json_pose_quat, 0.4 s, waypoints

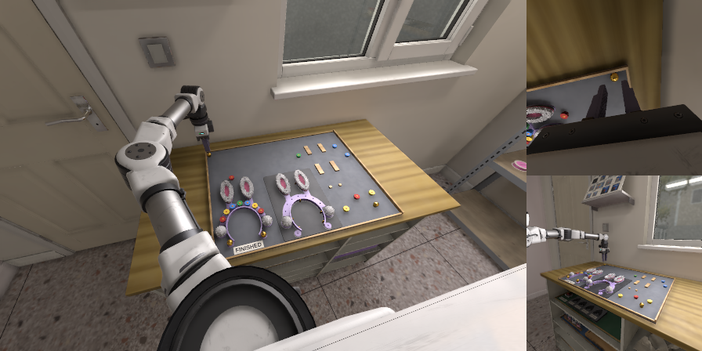R 920 49 66, 0 0 -100, 100 -2 0, 26. Base. Camera 245 -20 598, 63 -17 -75, -26 -96 0
{"arm": {"position": [0.920, 0.049, 0.066], "rotation": [0.000, 0.713, 0.701, 0.000], "gripper": 0.026}, "base": [0.000, 0.000, 0.000]}

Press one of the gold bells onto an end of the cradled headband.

{"arm": {"position": [0.919, 0.047, 0.022], "rotation": [0.001, 0.697, 0.717, 0.000]}}
